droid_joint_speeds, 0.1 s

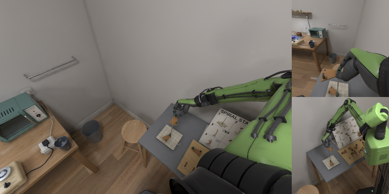R joints -49 98 92 30 107, 395 -398 293, -10 48 -87, 97 23 1, 3, tips 16 34 125, 16 59 125, 7 45 62, -10 43 56. Torso joints 914. Base. Head -29 46. Camera 121 -39 871, 61 -33 -72, -48 -88 0

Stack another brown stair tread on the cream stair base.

[-0.02, -0.02, 0.01, -0.03, -0.03, 1.00, 0.000, 0.000, 0.000, 0.000, 0.000, 0.000, 0.000, 0.000, 0.000, 0.000, 0.000, 0.000, -0.089, 0.000, 0.000, 0.00, 0.00, 0.00]
